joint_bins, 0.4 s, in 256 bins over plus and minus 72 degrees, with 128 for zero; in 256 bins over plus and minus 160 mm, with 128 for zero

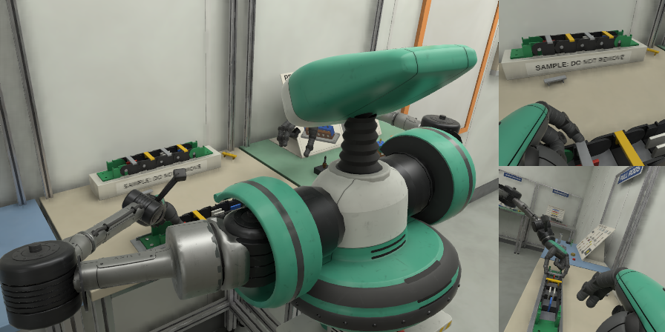R joints 85 66 -75 76 153 -84 -63, 486 -257 1027, -26 54 -80, 28 83 47, 69, tips 15 5 125, 23 89 125, 6 89 126, -10 40 66, -22 39 59. L joints 97 76 -105 127 59 -28 78, 470 133 920, 0 -61 -79, -100 2 -2, 32, tips 15 -14 124, 15 -78 125, 7 -45 63, -10 -43 56, -22 -42 51. Torso joints 232. Base. Camera -386 555 1562, 72 -53 -45, -58 -81 4

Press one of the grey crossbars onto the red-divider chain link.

128 128 128 128 128 128 128 184 128 128 128 128 128 128 128 128 128 128 128 128 128 128 128 134 128 124 129 130 128 128 46 128 128 128 128 128 128 128 128 128 128 128 128 128 128 128 128 128 128 128
